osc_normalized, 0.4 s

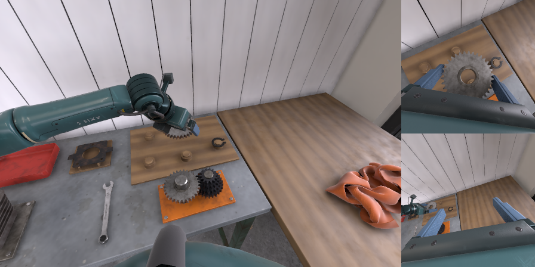R 330 -385 408, 83 9 -55, 8 -100 -4, 110. L 540 -6 111, 46 -29 -84, -55 -84 -1, 106. Base. Head -8 43. Camera 112 -11 476, 72 -10 -68, -14 -99 0

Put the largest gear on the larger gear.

[0.000, 0.000, 0.000, 0.000, 0.000, 0.000, -1.00, -0.602, 0.026, -0.002, -0.005, -0.005, -0.295, -0.65, 0.000, 0.000, 0.000, 0.000, 0.000]
